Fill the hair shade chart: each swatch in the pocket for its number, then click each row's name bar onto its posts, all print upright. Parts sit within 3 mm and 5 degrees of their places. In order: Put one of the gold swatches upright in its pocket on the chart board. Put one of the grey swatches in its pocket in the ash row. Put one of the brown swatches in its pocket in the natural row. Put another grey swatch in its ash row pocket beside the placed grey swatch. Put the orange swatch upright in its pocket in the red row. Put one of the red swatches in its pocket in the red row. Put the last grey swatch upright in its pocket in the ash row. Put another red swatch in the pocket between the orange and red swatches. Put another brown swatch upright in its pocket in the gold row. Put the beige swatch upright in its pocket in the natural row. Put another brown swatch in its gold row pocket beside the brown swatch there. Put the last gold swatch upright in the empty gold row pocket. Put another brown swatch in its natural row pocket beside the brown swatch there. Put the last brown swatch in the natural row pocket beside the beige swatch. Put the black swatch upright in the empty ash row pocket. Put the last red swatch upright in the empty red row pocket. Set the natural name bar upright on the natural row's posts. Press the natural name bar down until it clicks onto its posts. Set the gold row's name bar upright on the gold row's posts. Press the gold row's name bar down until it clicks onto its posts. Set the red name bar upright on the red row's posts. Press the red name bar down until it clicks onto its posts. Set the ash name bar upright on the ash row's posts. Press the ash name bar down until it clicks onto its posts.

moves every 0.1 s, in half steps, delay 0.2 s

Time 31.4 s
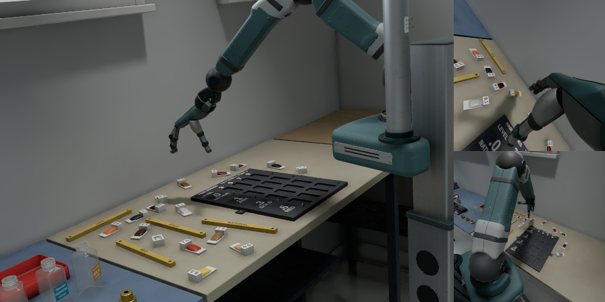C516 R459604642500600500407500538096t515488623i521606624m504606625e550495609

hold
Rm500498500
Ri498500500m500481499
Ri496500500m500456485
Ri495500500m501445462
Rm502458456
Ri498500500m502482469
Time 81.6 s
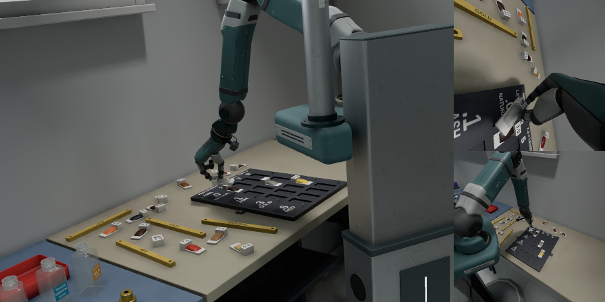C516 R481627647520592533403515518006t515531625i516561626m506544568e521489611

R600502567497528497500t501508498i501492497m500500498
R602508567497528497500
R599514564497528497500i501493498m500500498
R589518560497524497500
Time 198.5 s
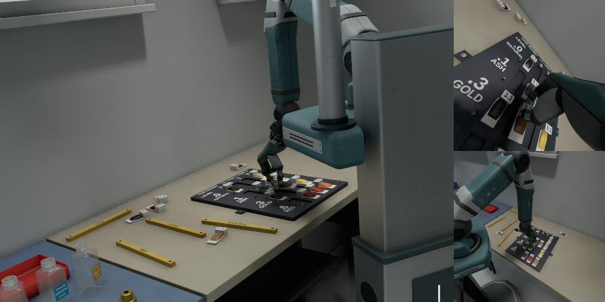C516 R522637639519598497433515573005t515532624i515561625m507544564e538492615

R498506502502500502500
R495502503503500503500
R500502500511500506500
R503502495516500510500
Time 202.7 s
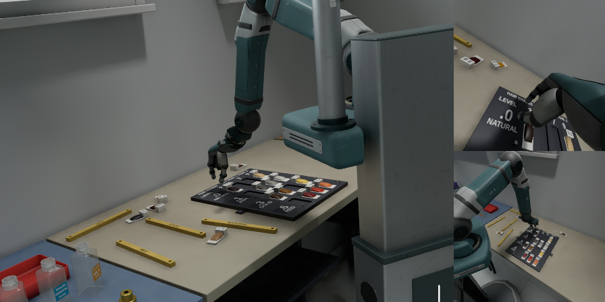C516 R470631650481598501442488581013t515527624i516567625m506543574e520501607

R387510494493502521500
R397512492494502519500
R412512491495502515500
R432512491496500511500
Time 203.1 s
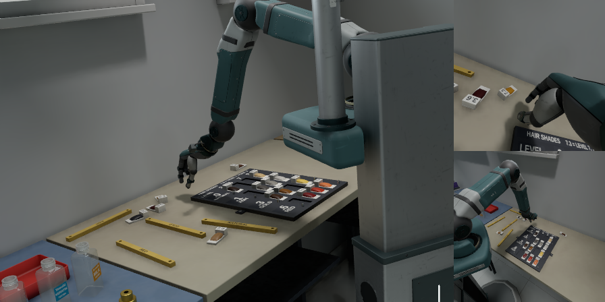C516 R445632650466594497446483582013t515527624i516567625m506543574e512512604

R454514494498500510500
R476512497
R492506498
R498502500
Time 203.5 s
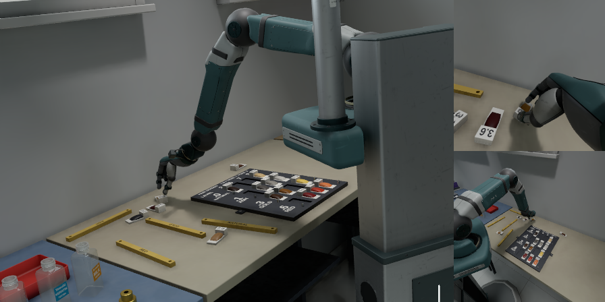C516 R431635648459591495448481583013t515527624i516567625m506543574e508519603

hold
hold
R502514500
R502526500t500505500i500496500
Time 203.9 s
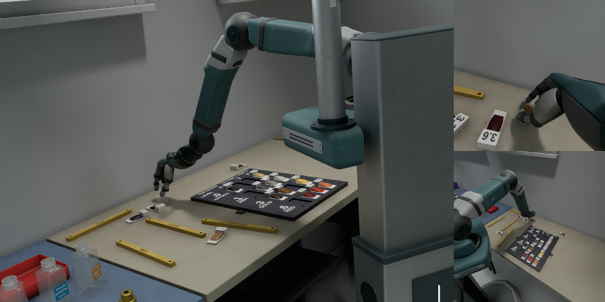C516 R431636648458591495448481583013t515527624i516567625m506543574e508519603

R500528500
R500520500t500505500i500496500
R500510500t500504500i500496500
Rt500502500i500501500
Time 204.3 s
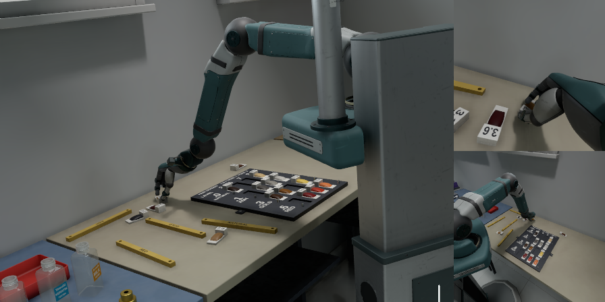C516 R431641648458591495448481583007t515531624i516564625m506543574e507524603

Rt500503499i500497499m500500499
Rt500505498i501494498m500500497
hold
Rt500505498i501493498m500500497
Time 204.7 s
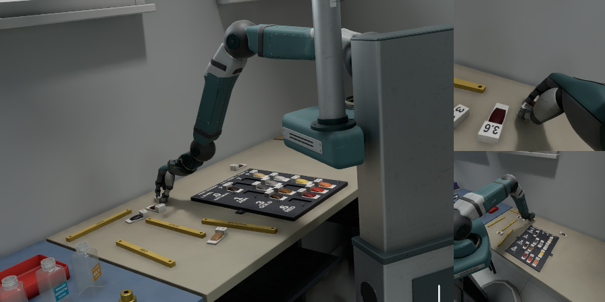C516 R431641648458591495448481583006t516533624i516564625m506544574e507524603

R502498500t500506499i500494499m500500497
R500490500m500500497
R502480500m500500497
R510470502501498496500
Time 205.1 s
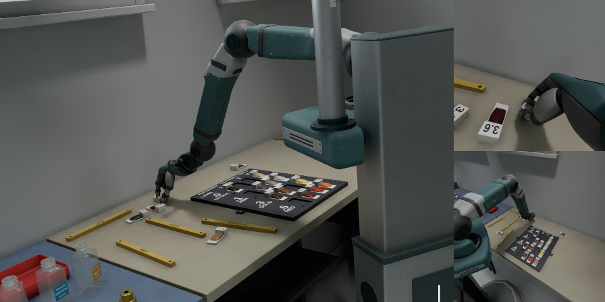C516 R431641648458591495448481583005t515533624i515562625m506544569e507524603

R521462507502496490500t501506498m500500497
R543456518507492479500
R568456527509488469500
R587460531509482459500m500501498
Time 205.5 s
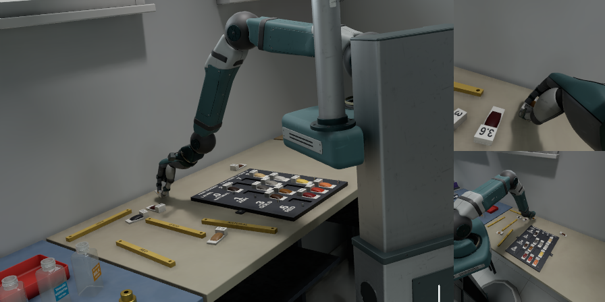C516 R434634649463593496445482582005t515533624i515562625m506544567e510514603

R599466534506476452500
R607472533505472450500
R610478532503468449500
R612484530498462451500
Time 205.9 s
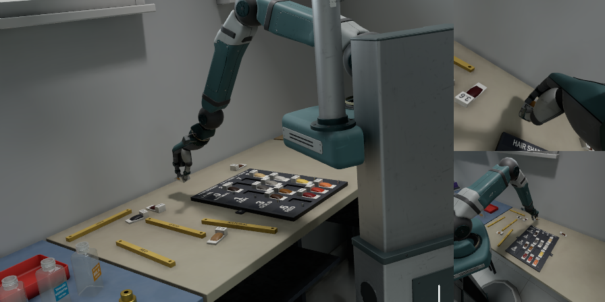C516 R458626657499600499428500569005t515533624i515562625m506545564e519501606

R614486529494458452500
R617490527488456452500
R618492523483452453500
R618496521478446458500
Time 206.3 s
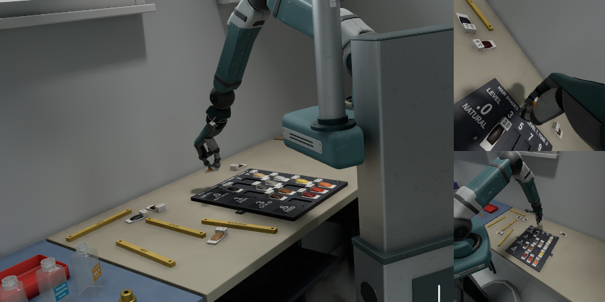C516 R484622662534594500416531545005t515533624i515562625m506545564e528495610

R619498518472444461500
R621500516466442466500
R624502514461440473500
R624506513455438480500
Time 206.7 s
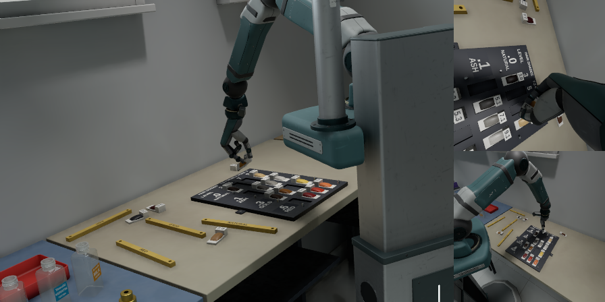C516 R510621666559581504419559500005t515533624i515562625m506545564e535497617

R620508512449438489500
R618512511443440498500
R618516511439442509500
R616520513439446519500
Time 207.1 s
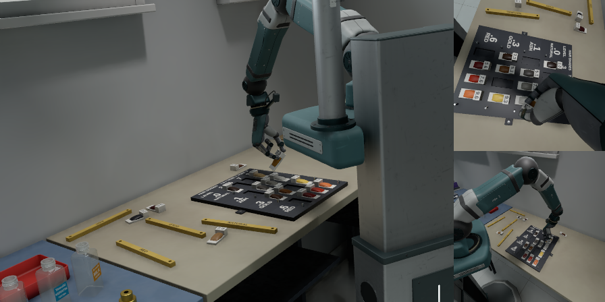C516 R535622669564577505434557451005t515533624i515562625m506545564e546506627

R612526514438454530500
R609538515441460538500
R601550516444468543500
R573560512459480536500
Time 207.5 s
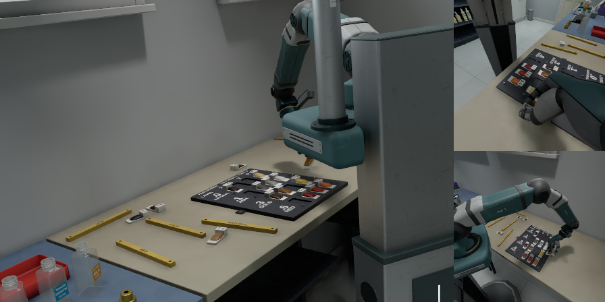C516 R560627671549586489456514412005t515533624i515562625m506545564e561527638

R541562507476490524500
R514546501490496510500
R500528498
R496512499
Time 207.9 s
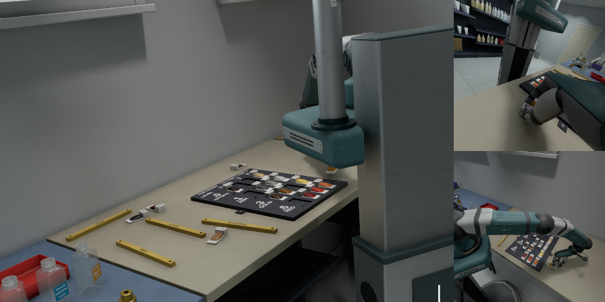C516 R575640673530591471469481407005t515533624i515562625m506545564e570555638

hold
hold
hold
Rt501504499i501496499
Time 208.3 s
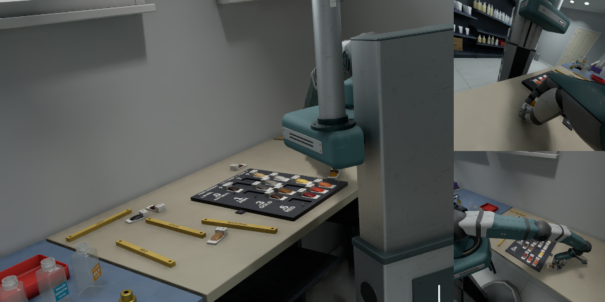C516 R574641673531591471469481407005t515533624i515562625m506545564e569557638

Rt500501500i500499500
Rt500499500i500501500
Rt500497500i500503500
Rt500496500i500504500
hold
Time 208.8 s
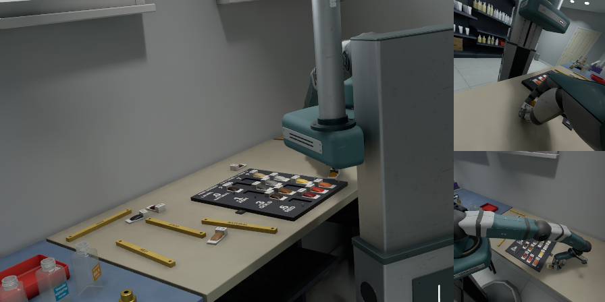C516 R574641673531591471469481407007t515532624i515564626m506545564e569557638

Rt500497500m500499503
Rt500498500m500499505
R500498500t500498500m500500505
R500486500m500500504
